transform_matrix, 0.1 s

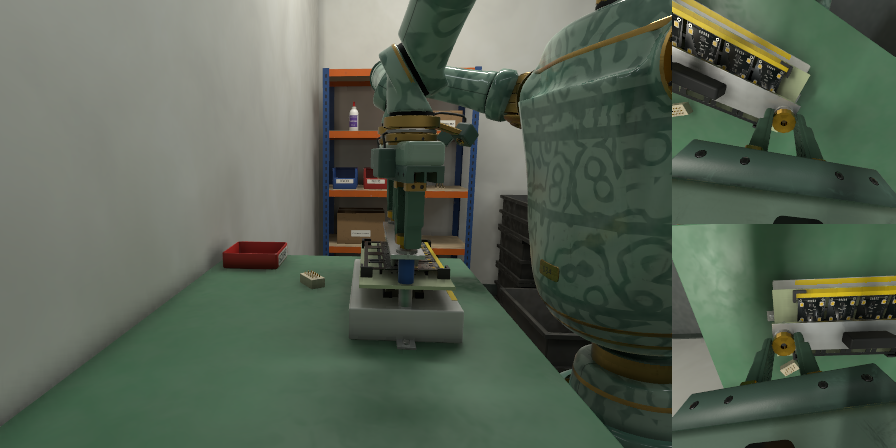R 390 -110 140, 0 0 -100, -12 99 0, 29. L 405 113 139, 0 1 -100, -16 99 0, 29. Base. Camera 498 654 249, 0 -99 -17, -100 0 0
right matrix: -0.993 -0.120 -0.002 0.390 -0.120 0.993 -0.004 -0.110 0.003 -0.004 -1.000 0.140; gripper: 0.029
left matrix: -0.987 -0.158 0.003 0.405 -0.158 0.987 0.005 0.113 -0.004 0.004 -1.000 0.139; gripper: 0.029
base: 0.000 0.000 0.000

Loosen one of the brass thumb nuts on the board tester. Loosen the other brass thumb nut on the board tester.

right matrix: -0.903 -0.429 -0.002 0.389 -0.429 0.903 -0.005 -0.111 0.004 -0.004 -1.000 0.139; gripper: 0.039
left matrix: -0.882 -0.471 0.001 0.404 -0.471 0.882 0.006 0.113 -0.004 0.005 -1.000 0.138; gripper: 0.039
